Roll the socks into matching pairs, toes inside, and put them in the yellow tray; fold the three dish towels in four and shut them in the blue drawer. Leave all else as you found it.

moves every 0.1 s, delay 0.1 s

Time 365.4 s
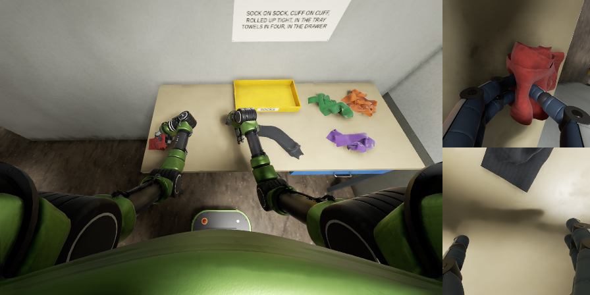C564 R522701375500600500551500414126t500425645i512574647m488574647e551651275 L421708366455589496411455494013t500524646i512494647m488494647e452647285 E500563

Lt500489497i500507497m500507496
Lt500480493i500513493m500513493
Lt500474489i500517490m500518490
Li500516491
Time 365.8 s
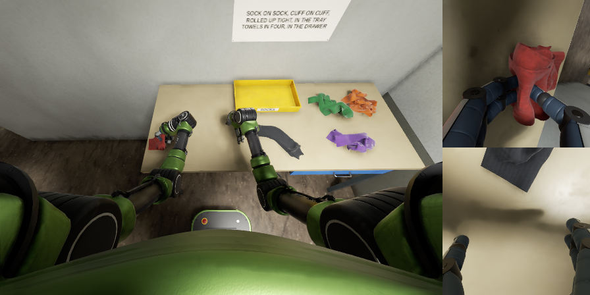C564 R522701375500600500551500414126t500425645i512574647m488574647e551651275 L421708366455589496411455494007t500522645i512498646m488497646e452647285 E500563

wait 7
L502498499501500498500
L504495499501500495500
L506492499501500491500
L509490500501500487500
L511489500502500484500
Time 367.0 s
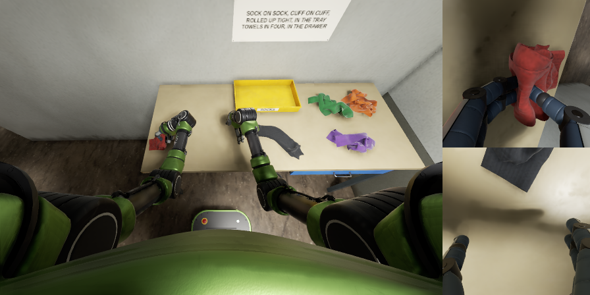C563 R517698375500600500551500414126t500425645i512574647m488574647e547648275 L417705365459591496409459493007t500521645i512498646m488497646e448645284 E500563

L514488501502500481500
L516488501502500479500
L517488501502500478500t500478491
L517489500502500478500
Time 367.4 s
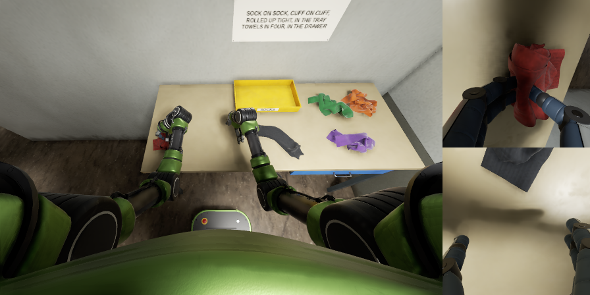C563 R518698375500600500551500414126t500425645i512574647m488574647e547648275 L422701366479598498403479492006t500521644i512497646m488497646e446646282 E500563

L515490500502500477500
L511490500502500477500
L507490500502500477500
L503490499502500477500
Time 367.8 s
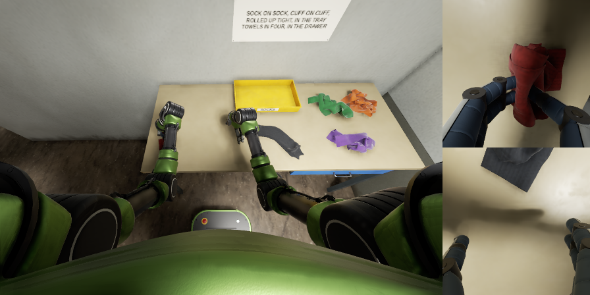C563 R518698375500600500551500414126t500425645i512574647m488574647e547648275 L426699366500600500400500492006t500520644i512497646m488497647e444646281 E500563

L500490499502500477500
L498491499502500477500
L497491499502500477500
L497492499502500477500
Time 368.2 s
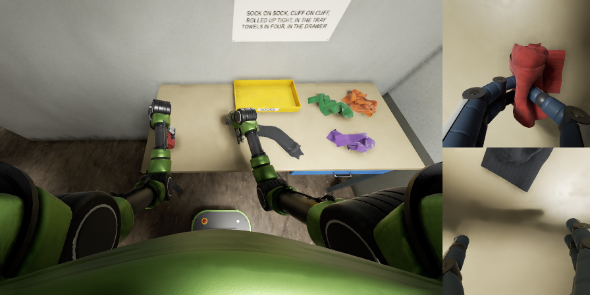C563 R518698375500600500551500414126t500425645i512574647m488574647e547648275 L428696366524597502403525492006t500520644i512497646m488497647e440646281 E500563

L496494499502500477500
L495496499502500477500
L493498498502500477500
L490500498502500477500
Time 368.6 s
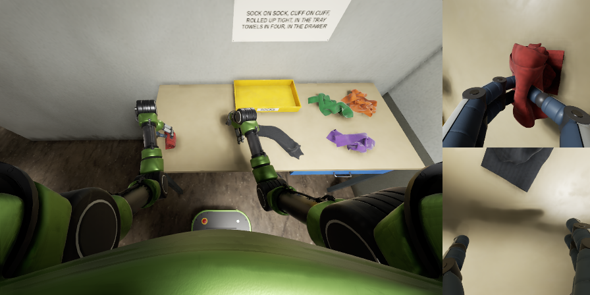C563 R518698375500600500551500414126t500425645i512574647m488574647e547648275 L427694366547588504412547492006t500520644i512496646m488496647e436646282 E500563

L486500498502500477500
L482501498502500477500
L479501497502500478500
L479502497502500480500
